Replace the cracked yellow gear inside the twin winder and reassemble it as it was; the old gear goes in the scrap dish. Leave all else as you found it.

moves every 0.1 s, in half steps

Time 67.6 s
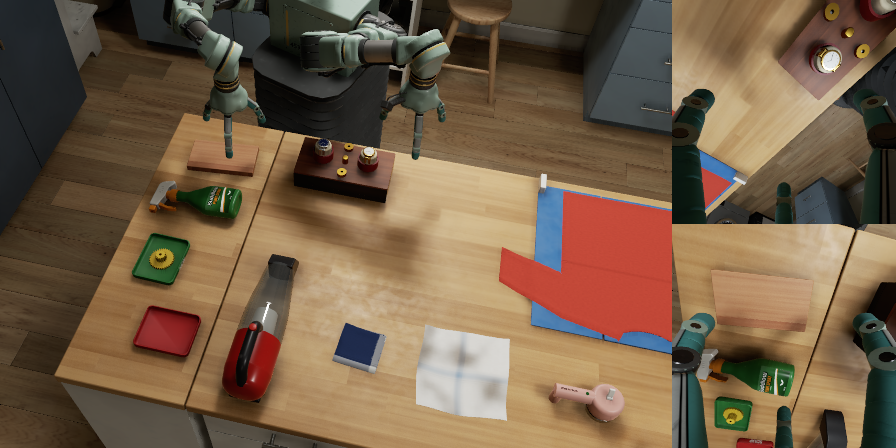C553 R447821559500600500586500449142t500418647i571541647m429541647e415774621 L559799543500600500414500551142t500582647i571459647m429459647e502766574

R499498504 L499496504
B500500504
B501499513
B502499525
L500498502 B502498538
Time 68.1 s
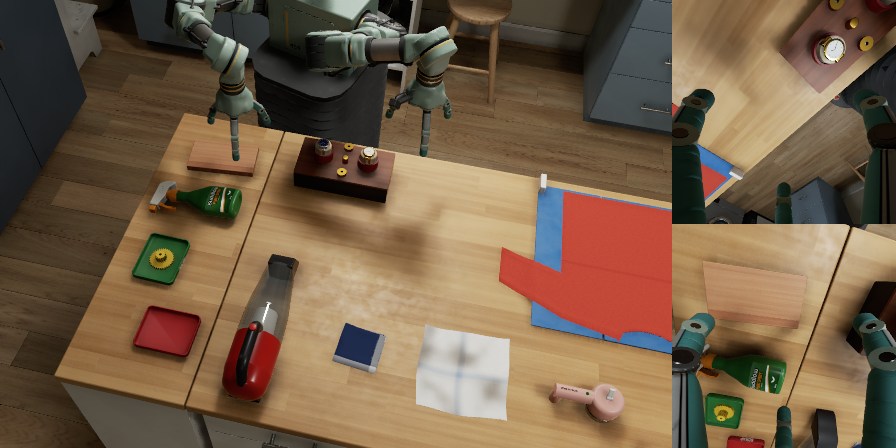C553 R452821556500600500589500454142t500418647i571541647m429541647e417774617 L565799546500600500411500546142t500582647i571459647m429459647e505766574

B503498550
B504497560
B504497568
B504496574
B505496578
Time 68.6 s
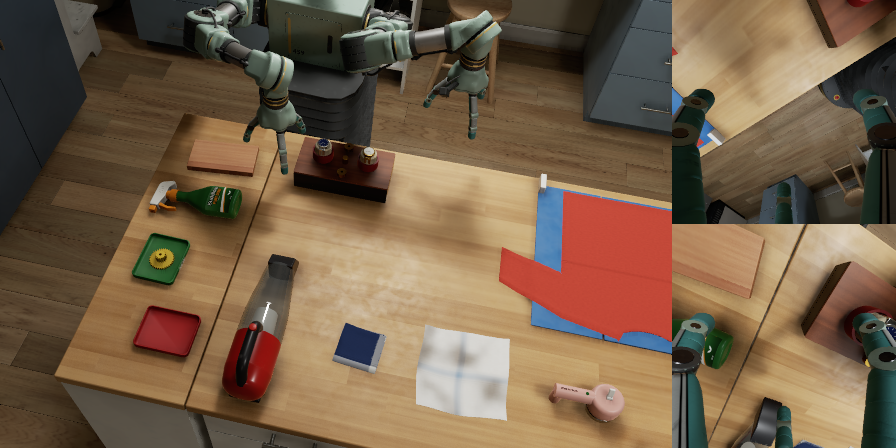C553 R480821546500600501597500476142t500418647i571541647m429541647e430774598 L592799562500600500403500524142t500582647i571459647m429459647e526766575

B505496579
B505497578
B504497574
B504497569
B504497561
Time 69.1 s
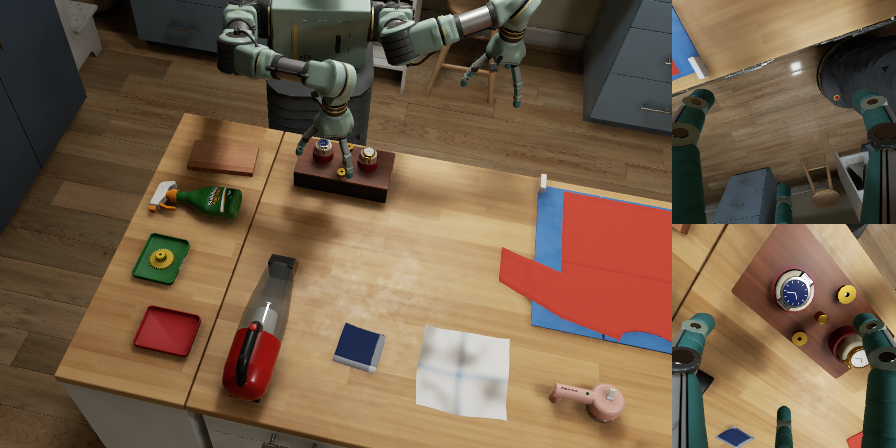C553 R513821543500600500600500503142t500418647i571541647m429541647e451774579 L617799589500600500400500497142t500582647i571459647m429459647e550766584

B503497552
B502498541
B502498529
B501499515
hold
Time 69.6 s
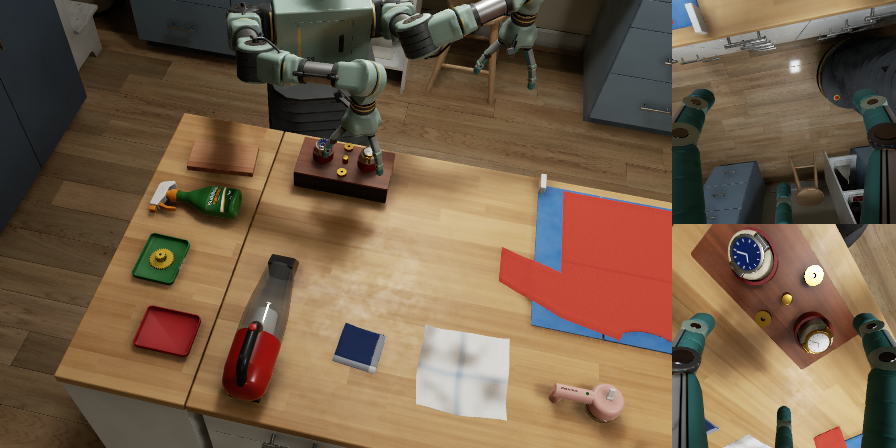C553 R527821544500600500599500514142t500418647i571541647m429541647e463774572 L624799601500600500401500486142t500582647i571459647m429459647e560766590

hold
hold
hold
hold
R472486490498506500500t500508500i493496500m507496500
R445474477496510501500t500512500i490494500m510494500
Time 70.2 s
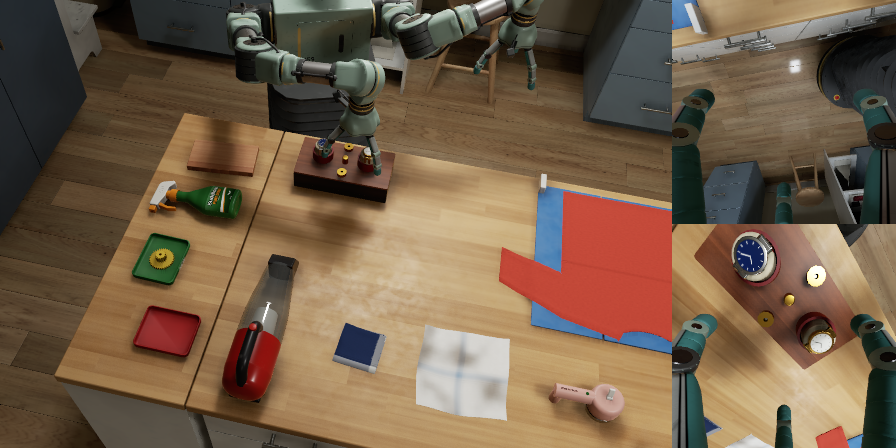C553 R525820543499600500599501512138t500423647i566538647m434538647e463774572 L624799601500600500401500486142t500582647i571459647m429459647e560766590

R412466460494516501500t500511500i490495500m510495500
R394470451494520501500t500508499i491495499m509495499
R384480446492524501500t500506500i491495500m509495500
R381490445492524501500t500505500i491494500m509494500
R381496445492524499500t500506500i490494500m510494500
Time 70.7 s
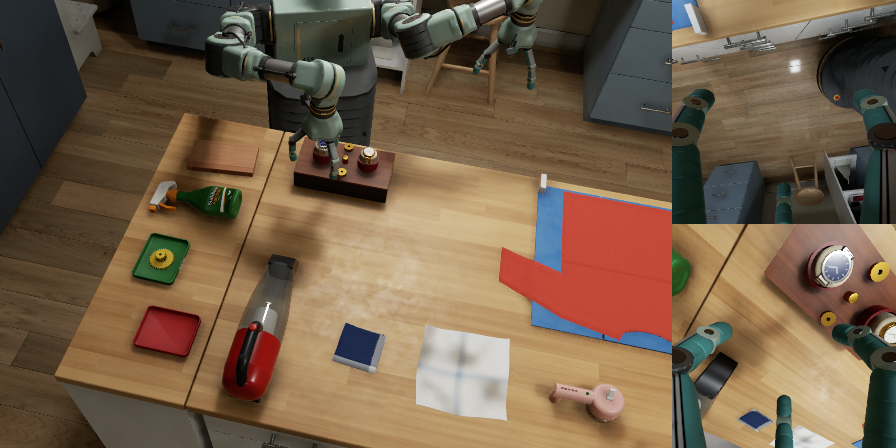C553 R501815531498600495600501496106t500436647i552530647m448530647e446771572 L624799601500600500401500486142t500582647i571459647m429459647e560766590

R381498443492524499500t500507500i490494500m510494500
R381502445492524499500t500508500i490494500m510494500
R381506445492524501500t500508500i490494500m510494500
R381510445492524499500t500508500i490494500m510494500
R381514445492524499500t500508500i490494500m511494500
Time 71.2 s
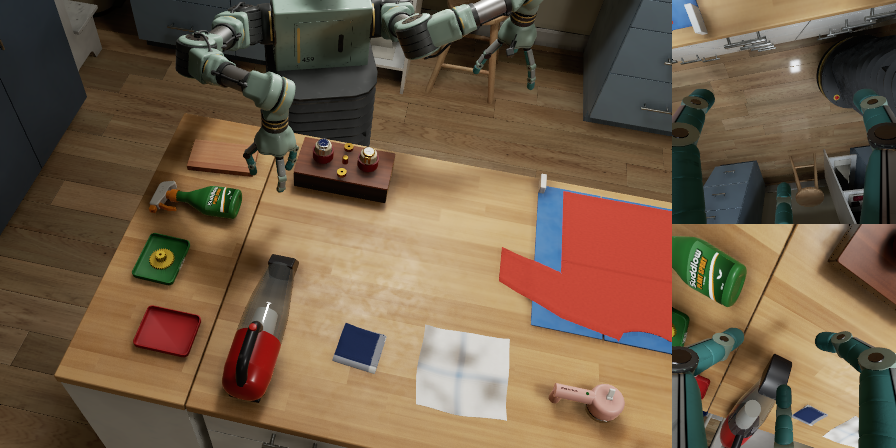C553 R474817518498599489597500477075t500448647i537521647m464521647e428773573 L624799601500600500401500486142t500582647i571459647m429459647e560766590

R381514445492524499500t500508500i489494500m511494500
R383514444492524499500t500511500i489494500m511494500
R383516444490524500500t500512500i490494500m510494500
R383518444490522500500t500512500i495497500m505497500
R383516444491522497500t500512500i496498500m503498500
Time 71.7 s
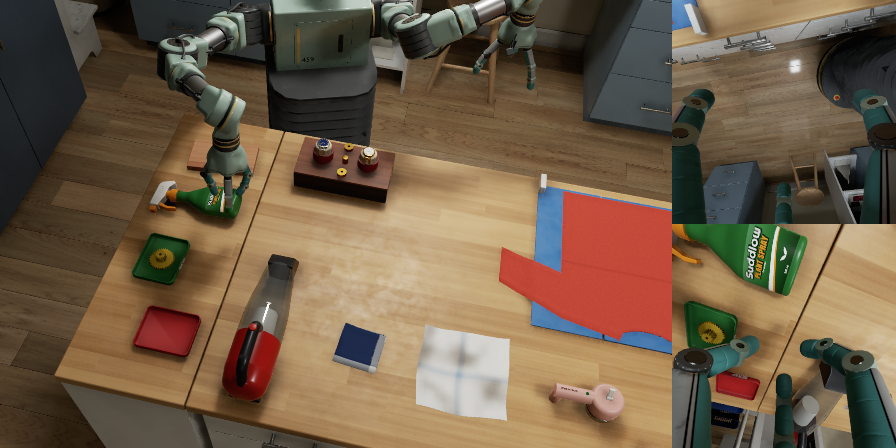C553 R447821504496598483592497460043t500465647i523513647m477513647e417778575 L624799601500600500401500486142t500582647i571459647m429459647e560766590

R383514444491524497500t500506499i498499499m502499499
R386516446491524497500t500511496i483490493m517490493
R386520448489524498500t500503500i499500500m501500500
R388530448489522498500t500502501i503502501m497502501
R392542451489524498500t500501500i501501500m499501500
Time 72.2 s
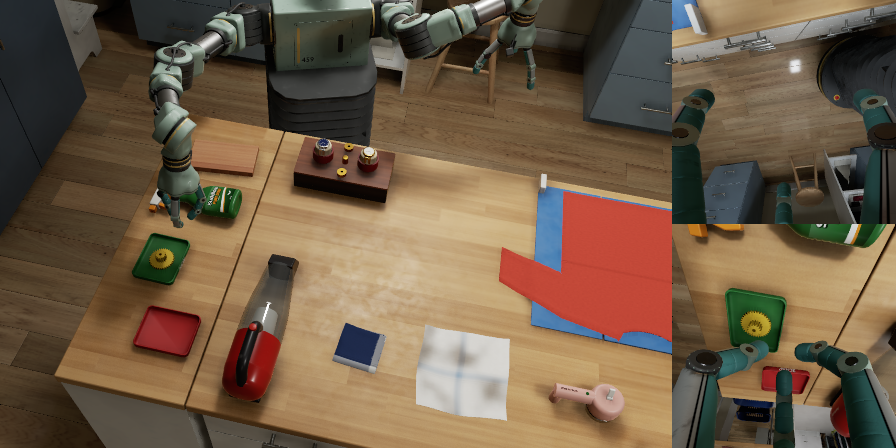C553 R421826491495597477583491444032t500474646i519511646m481511646e413784573 L624799601500600500401500486142t500582647i571459647m429459647e560766590

R408560457489522498500t500501501i504502501m496502501
R425572466488522498500
R450572478491518497500t500500501
R472558490496514499500
R492534499
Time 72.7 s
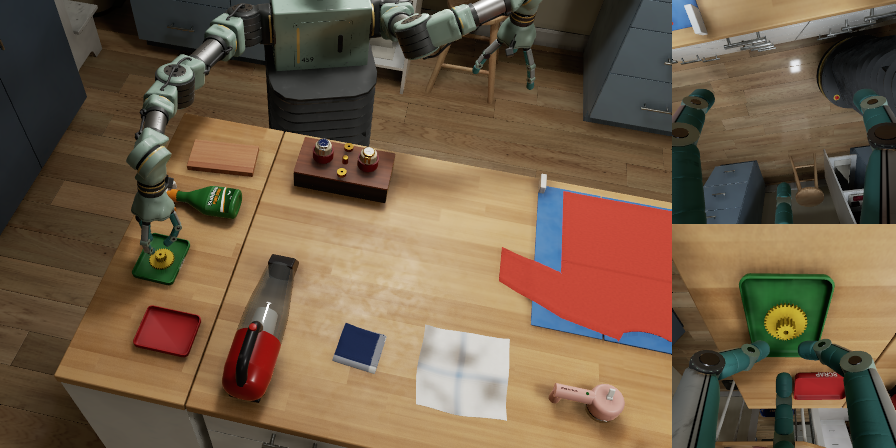C553 R407841484494596473573486433035t500475647i522513646m478513646e413794571 L623799601500600500401500486142t500582647i571459647m429459647e560766590

hold
R503500506498500500500
hold
hold
hold
hold
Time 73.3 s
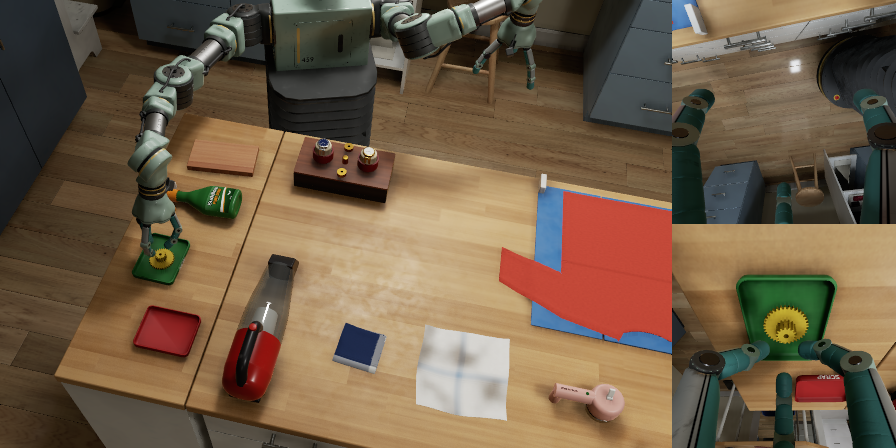C553 R407842484493596472573486433035t500475647i522513646m478513646e412795571 L624799601500600500401500486142t500582647i571459647m429459647e560766590

hold
R503496508
R504494510
R504494512
hold
hold
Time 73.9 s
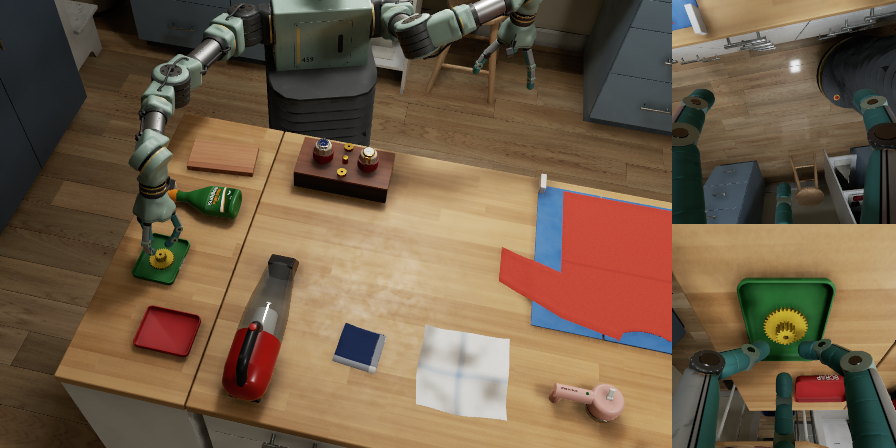C553 R407842485493596472573486433035t500475647i522513646m478513646e410795572 L624799601500600500401500486142t500582647i571459647m429459647e560766590

hold
R504520501502500500500
R506542499504500499500
R504556499
R502550502
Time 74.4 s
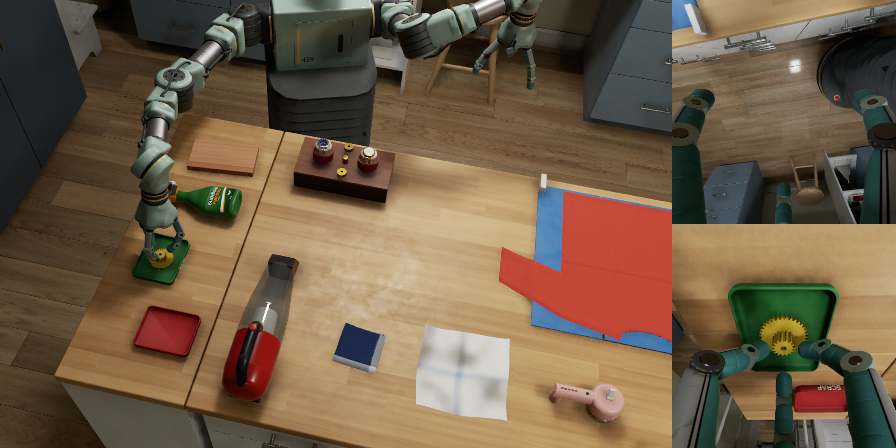C553 R408848484494596474573487433035t500475647i522513646m478513646e413798570 L624799601500600500401500486142t500582647i571459647m429459647e560766590

R501532504
R501512506
hold
hold
hold
